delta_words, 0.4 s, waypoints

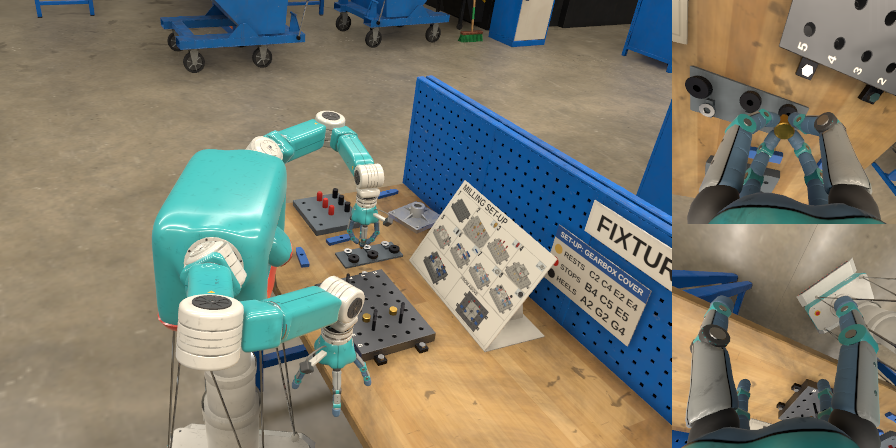R 49 912 866, -1 100 0, -12 0 99, 126, tips 0 -73 123, 72 0 123, 0 72 123, -72 0 123. L 140 986 1503, 0 100 0, 0 0 -100, 17, tips 0 16 123, 15 0 123, 0 -14 123, -15 0 123. Base. Camera 1079, 3 53 85, 100 -6 0

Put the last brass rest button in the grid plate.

R right 0 tipaway 0t500500500i500500500m500500500 L right 36 down 5 near 144 ccw 8 close 15t500488494i482500490m500516491r517500490 B500500500
